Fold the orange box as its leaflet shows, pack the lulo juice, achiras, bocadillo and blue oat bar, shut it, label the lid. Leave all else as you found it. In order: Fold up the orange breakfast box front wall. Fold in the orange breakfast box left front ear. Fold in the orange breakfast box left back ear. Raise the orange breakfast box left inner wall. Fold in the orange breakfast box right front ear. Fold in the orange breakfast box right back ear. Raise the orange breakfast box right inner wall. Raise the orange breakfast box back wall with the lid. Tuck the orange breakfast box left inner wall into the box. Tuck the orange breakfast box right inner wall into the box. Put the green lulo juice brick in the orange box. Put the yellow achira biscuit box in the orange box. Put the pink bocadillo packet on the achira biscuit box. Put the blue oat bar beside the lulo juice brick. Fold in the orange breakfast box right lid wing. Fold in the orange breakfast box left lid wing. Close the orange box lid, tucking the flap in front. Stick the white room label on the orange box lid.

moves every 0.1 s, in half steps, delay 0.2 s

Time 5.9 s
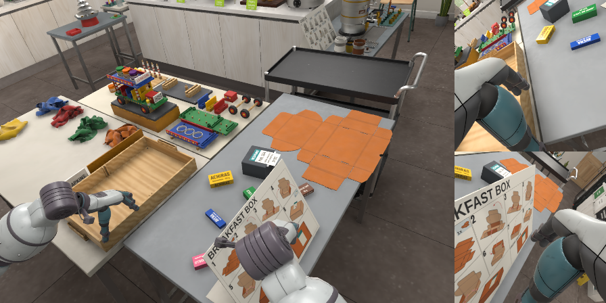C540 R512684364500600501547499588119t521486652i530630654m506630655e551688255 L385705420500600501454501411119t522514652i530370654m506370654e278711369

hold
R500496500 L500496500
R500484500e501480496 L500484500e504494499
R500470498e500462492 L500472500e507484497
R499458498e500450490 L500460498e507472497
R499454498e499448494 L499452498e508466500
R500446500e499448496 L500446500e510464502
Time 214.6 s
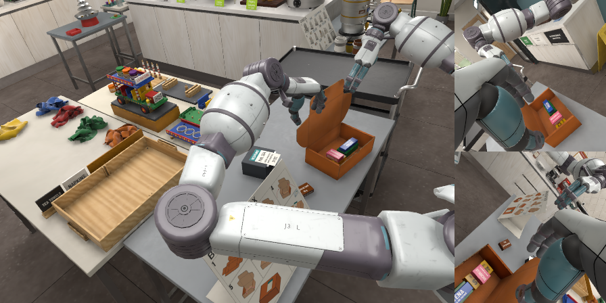C540 R604655526473596502445486417063t521516653i530600654m506599654e696642471 L544644469515596521410523464058t521481653i530403655m506403655e469620350

L430542588508558510500t500502500i500498500m500497500e531500620
L436544590506552510500t501500500i500499500m500499500e540498627
L447536578506542510500t500502500i500498500m500498500e541498612
L457530562504534507500i500499500m500499500e539504589
L472518539503522505500e528498556
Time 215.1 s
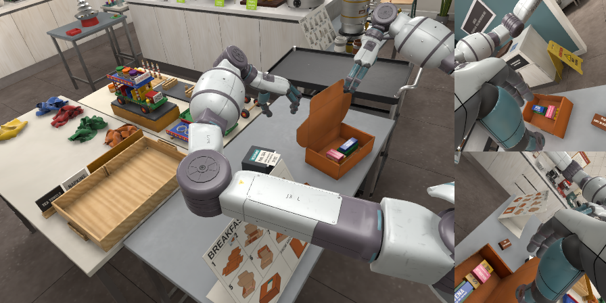C540 R604656527473596502445486417063t521516653i530600654m506599654e696642471 L526653490520596520402517514062t521483653i530401654m506401654e478622379

L488512516501508504500e512500526
hold
hold
hold
hold
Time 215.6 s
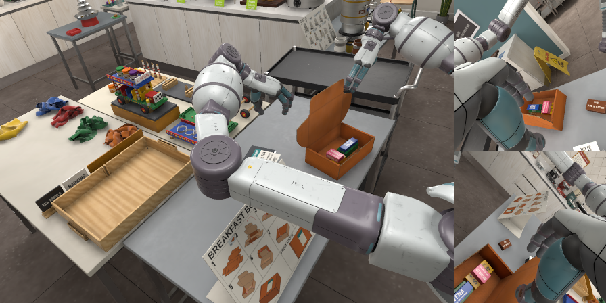C540 R604655527473596502445486417063t521516653i530600654m506599654e696642471 L523655495520596520404515524064t521484653i530400654m506400654e481622387

hold
L500502502
hold
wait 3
B501497502
B502493503
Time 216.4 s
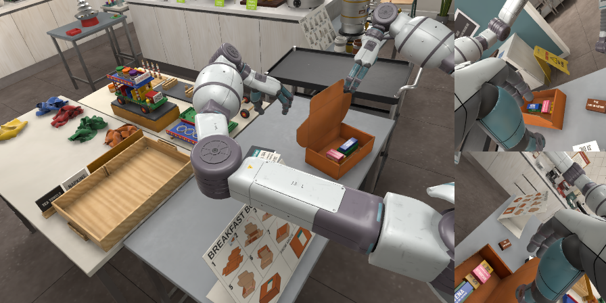C540 R604655527473596502445486417063t521516653i530600654m506599654e696642471 L522655495519596520404514524064t521484653i530400654m506400654e481622387

B502489505
B503486507
B504483509
B504480510
B505477511
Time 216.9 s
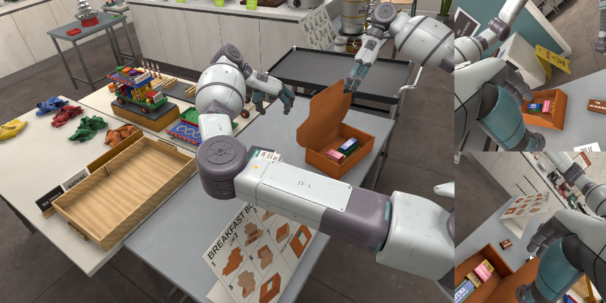C540 R605655528473596501447486416063t521516653i530600654m506599654e699642475 L525655495519596520403514522064t521484653i530400654m506400654e486622386

B506474513
B506471514
B506469515
B507467516
B508466517
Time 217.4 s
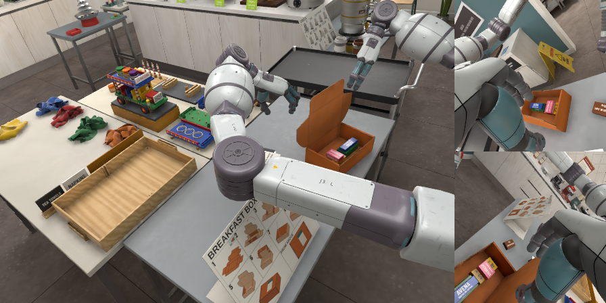C540 R609656532473596500451486414063t521516653i530600654m506599654e705642484 L530656495518596521402514517064t521484653i530400654m506400654e497622384

B508464518
B508463519
B509462519
L500498500 B509461519
B509461519
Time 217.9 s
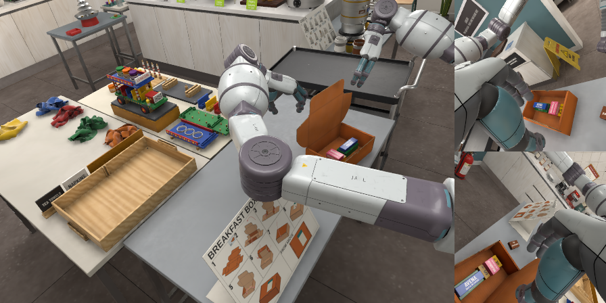C540 R613655538473596498458486411063t521516653i530600654m506599654e712642496 L537655495516596523402514510064t521484653i530400654m506400654e511622382

B508461520
B508462519
B508462519
B509463518
B508465518
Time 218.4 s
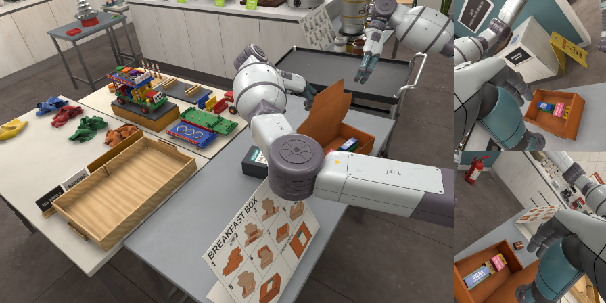C540 R617655544473596496464486408063t521516653i530600654m506599654e719642510 L544655496515596524401514503064t521484653i530400654m506400654e527622382

B508466517
B507468516
B506470515
B506473514
B506475512
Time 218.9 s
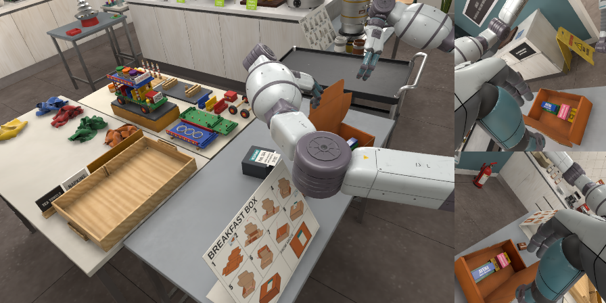C540 R620656550473596494470486406063t521516653i530600654m506599654e724642522 L550655498513596524401514497064t521484653i530400654m506400654e540622382

B505478511
B504481509
B503484508
B502487506
B502490505
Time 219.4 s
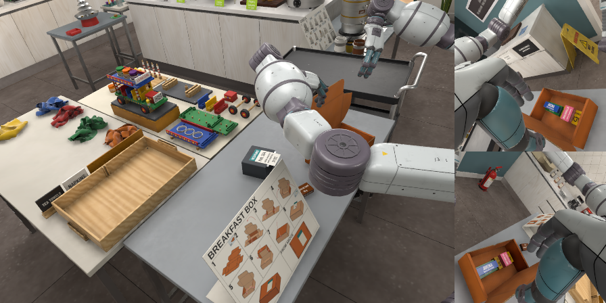C540 R622656554473596493474486405063t521516653i530600654m506599654e727642530 L554655499512596525401514493064t521484653i530400654m506400654e549622383

B502494503
hold
hold
hold
hold
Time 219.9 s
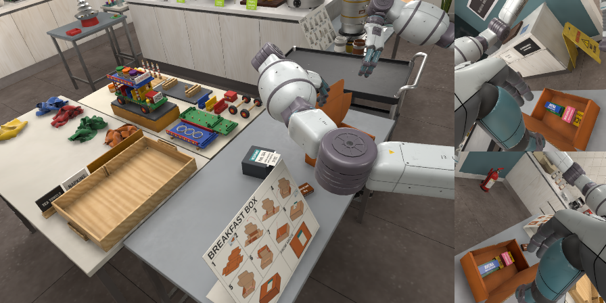C540 R622656555473596493475486404063t521516653i530600654m506599654e727642532 L555655499512596525401514492064t521484653i530400654m506400654e551622383

hold
hold
hold
hold
hold
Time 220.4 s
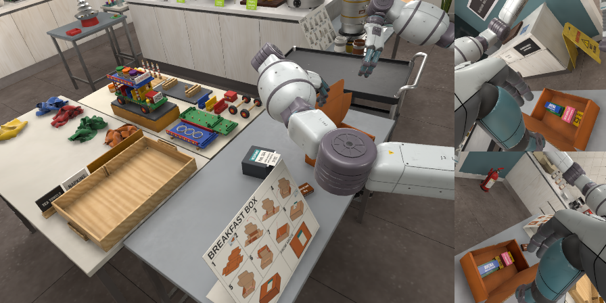C540 R622656555473596493475486404063t521516653i530600654m506599654e727642532 L555655499512596525401514492064t521484653i530400654m506400654e551622383

hold
R494524509 L494526507
R487554520 L488554518
R479586528 L481586526e503530523
R475602529499498498500 L481600530498498500500e504532528
R477608519 L490608524496500499500e505538530
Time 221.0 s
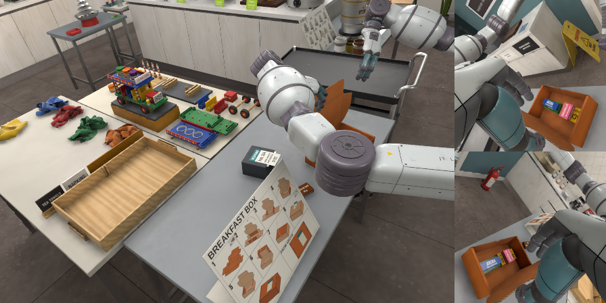C540 R620666558473596493475486404063t521516653i530600654m506599654e724646531 L553666502512596525401514492064t521484653i530400654m506400654e551626387

R482604506499500496500 L498606516496500499500e506538528
R488604497499500494500 L504604511494500501500e507538524
R491600496501498494500t500502500i500498500m500498500 L506598510494500501500t500498500i500502500m500502500e506538526
R492572498501498496500t501503500m500499500 L506568508496502499500t500497500m500501500e505528522
R492528500500498498500t501509500i500495500m500497500 L503528507t501490500i500506500m500503500
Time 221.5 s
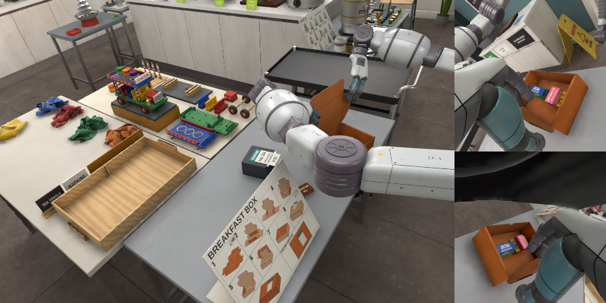C540 R615695560478597490476485404063t521516653i530599654m506599654e716656526 L552695507513597520402515491063t521484653i530400654m506400654e553637395

R497510495t500502500i500498500 L504508501500502500500t500498500i500502500
R500504492498498500500t500504500i500495500m500495500 L506504499500504500500t500497500i500504500m500505500
R499500496t500503500i500495500m500495500 L506500501t499497500i500504500m500505500
Rt500505500i500497500m500499500 Li500505500m500505500
R499502498t501514498i500492499m500496499 L502502500500500498500t500496500i500505500m500505500
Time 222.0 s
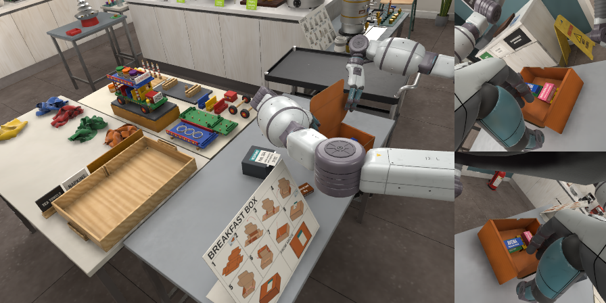C540 R614699559479597489477484404050t522523653i530593654m506593654e713656525 L553699508514597519401516493051t522478653i530407655m506406654e554638397

R499500494500502502500t499500500i500498500m500497500 L506502499500496498500t500496500i500505500m500505500
R504500491500514502500t499500500i500496500m500496500 L510500494502486499500t500496500i500505500m500505500
R507502487500526502500t499496501i500497501m500496501 L512500491502476500500t500496500i500505500m500505500
R510500484499532504500t500498500i500496500m500496500e582538519 L515500489502468500500t500501500i500505500m500501500
R510500482501534504500i500495500m500495500 L517500490504464501500t501491498i500505499m500502499
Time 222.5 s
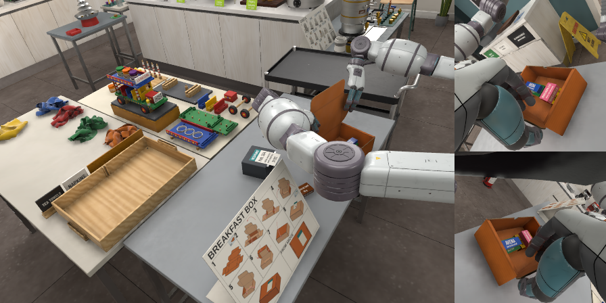C540 R614700558477597491468484407040t521527653i530587655m506589654e720661527 L555699507513597521403516484038t521472653i530415655m506413655e552639391

R510500484501536504500i500495500m500499500 L515502487504464501500t502479495i500510497m500505498
R508502481501536506500i500495500 L515502487506464501500t504472492i500513495m500509497e491492426
R508504475508534510500i500495500 L523502489513466507500t503479494i500510497m500509497e493486424
R506504466515532514500t502509499i500496499m500496499 L533502491517468514500i500508498m500514496
R503500462521526517500t503520497i500491497m500493498 L535502492520474519500t501492498m500514496
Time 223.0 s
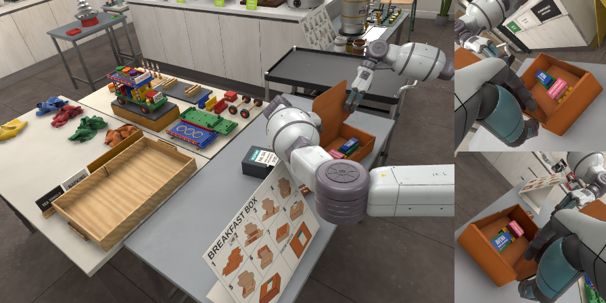C540 R616700553472596503441485421038t520524653i530579655m506587655e742670529 L559700505502596528412515454011t522454649i530430650m506415654e549637372

R500506463521520517500t504530493i500485494m500489496 L534504494520480519500t501492499i500504500m500512497
R497504469521516517500t503524494m500491497 L531504497518484519500t501490498i500505499m500510497
R495504470519514517500i500491497m500489497 L529506501519486517500t501489497i499507498m500508498
R494504474518514519500i500494499m500489497 L526508502521486515500t501488497i499509497m500507499
R489504475516514520500t500510497i499493498 L525508506522486513500t501488496i500510497
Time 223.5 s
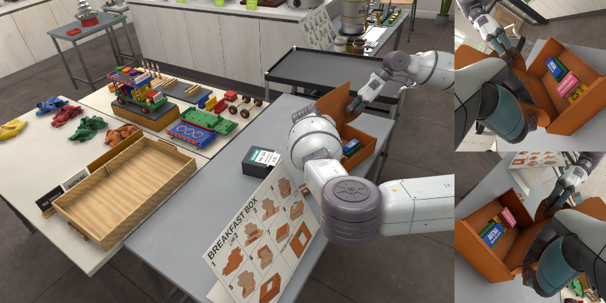C540 R615701546461588528428490431004t522546649i530564649m506576652e759677528 L567700504479588543420510440000t522451649i530433651m506428651e549634358

R489504479513512522500t500512496i499491497m500494499 L523508507522488511500t501486495i500511496
R488504481514512520500t499512497i499492498m500497501 L520508509520488511500t501488496i500511496m500503500
R488504483512510517500t499514496i500490497 L519510508518490510500t500491498i500507498m500500501
R489504485511508515500t499512496i500491496e514522491 L519508508517492508500t499495499i500505499m500498502e501514496
R489504487509508514500t498512497i500491497m500498500 L517510508515492508500t498499500i500503499m500497501e501528494
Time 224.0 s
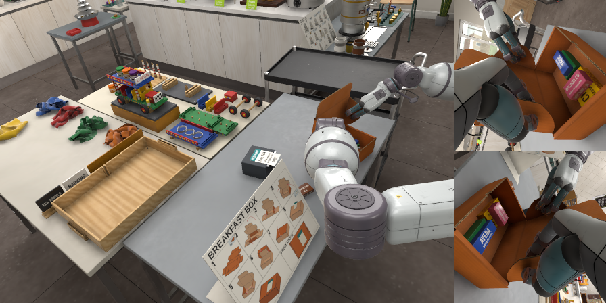C540 R612701541451576544423486438000t522545650i529563651m506568652e767685524 L572701506464576555427513433000t523452651i530433652m506433652e549635353

R489504487509508514500t497506499i500494499m500499501 L516508510515492508500t498501501i500501500m500497501e503542495
R492502490508506510500t497502500i500497500m500501501 L510506509511494505500t500501501i500499500m500497501e503534497
Rt497500500i500498500m500503501 L503504505505498503500t501501500i500497501m500497501
R498502500t499500500i500501500m500503501 L498504501t502499500i500497501
Rt501500500i501502501m500503501 Lt502500500i500494502m500498501
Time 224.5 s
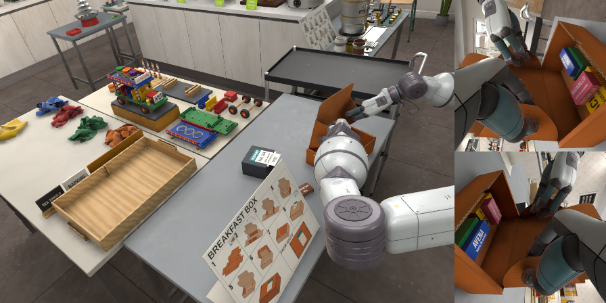C540 R611702538447567552421483442004t520542652i529563653m506569653e769690521 L575701508458568560430517431008t520458653i530432653m506428654e550641352

Rt502500500i501503501
Rt502501501i500510502m500503501
Rt503502501m500503501
Ri500507501
Rt503503500i501500500m499500500 Li500501500
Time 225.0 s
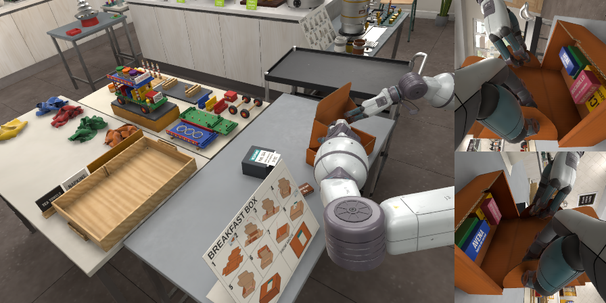C540 R610702538447567552421483442013t520539653i530572655m506573654e769690521 L575701508457568560430517431013t521460653i530426655m506426654e550641352

R500502502501498502500t501503500i500495500m500496500 L498502500501500502500t501499500i500504500m500504500
R500502500507498504500m500495500 L497502497505502505500i500506500m500505500
R502504500511498505500t500502499i500494500m500495500 L497504495506504508500i500506500m500505500
R502504500511496505500i500495500m500495500 L497504495506504510500i500506500m500505500
R502504500511496505500t501504499i500499499m500500499 L497504497506502510500i500502500m500501500
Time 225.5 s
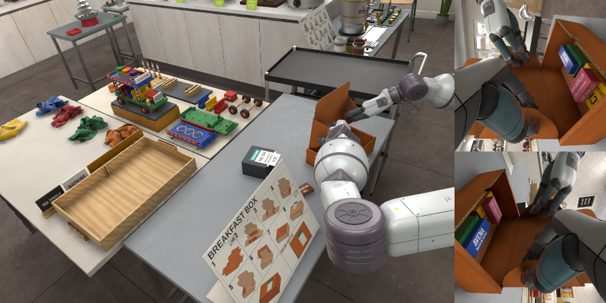C540 R611702539445564554422484440008t521540654i530568655m506569655e770691521 L574702507456564563428516432009t521460653i530431655m506431655e550643350

R501502502511498507500t502512498i500496498m500499499 L495504497506502510500t501491498i500505498m500501499
R504506499511498507500t503521494i499491496m500497498 L497506495507504512500t502482494i500509495m500504497
R505508495513498507500t504528490i499485494m501493497 L504508493509502512500t503474490i499514493m501507496
R507514489518498510500t504526490i499484493m501494497 L511514490513502515500t503475491i499514493
R510518486522496513500t504526490i500483492m501494497 L513518489516504518500i499516493m500505498e511544478
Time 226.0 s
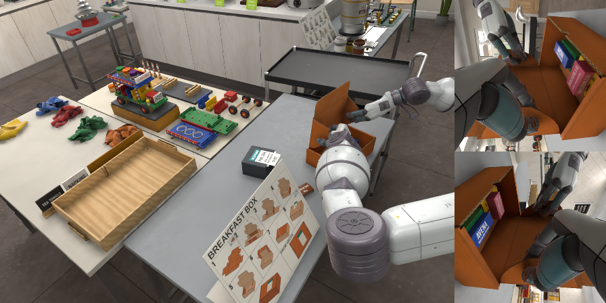C540 R612703539441554559424487436000t521546653i529565654m506565653e774693519 L573702506451555568425513435000t522455652i530436653m506436652e551648347

R510522486523496516500 L513520489518504521500e513546478
R508522485523498516500 L512522491520502521500e515550479
R508526485523500516500i496484493 L512524493520502521500t503477491e518556477
R507528487525498516500 L508524492522502522500e522564476
R507530489525498518500 L507526489522500520500e526566475
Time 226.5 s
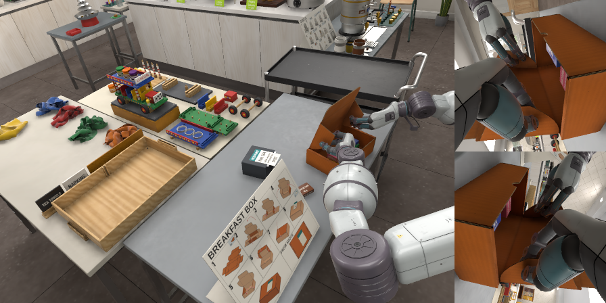C540 R614706536434533568427490433000t522546653i533564654m507564653e780703511 L576707503444534576422509438000t521454652i527435654m505437652e555660340

R508530492525500518500 L507526489522500522500e528566476
R510530494525500516500 L504528491519502523500
R513526499523498507500 L499524487511502521500
R513518505518498500500t503524491i499485493m500496498 L495516486504500517500e514524483
R509510504511500498500t501511496i499493497m500498499 L494508492502500511500
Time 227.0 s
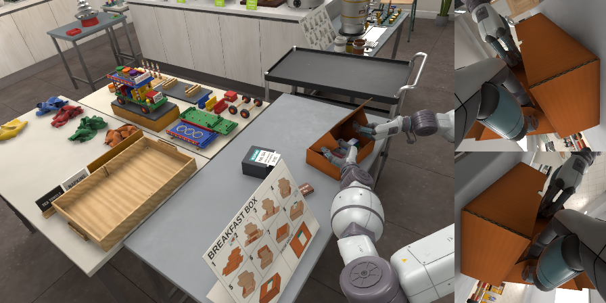C540 R617712534430508571428496430000t521546653i530564654m507564653e786713501 L577712500441510580420504440000t521454652i527436653m505436652e561675334

R504506501t501500500i500501500m500499500
Rt500499500m500501500 L498500500500500502500
Ri500502500
Rt500500499
Rt501500499i500503500m500502500
